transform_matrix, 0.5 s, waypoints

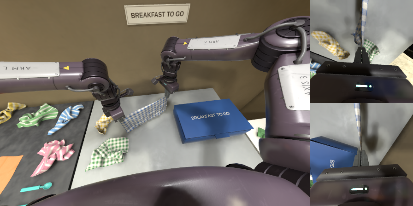R 539 -142 197, -1 1 -100, 91 42 0, 2. L 413 127 197, 0 0 -100, -91 -42 0, 2. Base. Head -8 52. Camera 131 -10 666, 61 -9 -79, -14 -99 0
right matrix: -0.419 0.908 -0.007 0.539 0.908 0.419 0.005 -0.142 0.008 -0.005 -1.000 0.197; gripper: 0.002
left matrix: 0.423 -0.906 -0.002 0.413 -0.906 -0.423 -0.005 0.127 0.004 0.004 -1.000 0.197; gripper: 0.002
base: 0.000 0.000 0.000
head: -0.139 0.906

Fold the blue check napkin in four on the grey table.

right matrix: -0.454 0.891 0.020 0.549 0.891 0.454 0.019 -0.134 0.008 0.026 -1.000 0.193; gripper: 0.000
left matrix: 0.458 -0.889 0.017 0.415 -0.889 -0.458 0.015 0.128 -0.005 -0.022 -1.000 0.195; gripper: 0.000
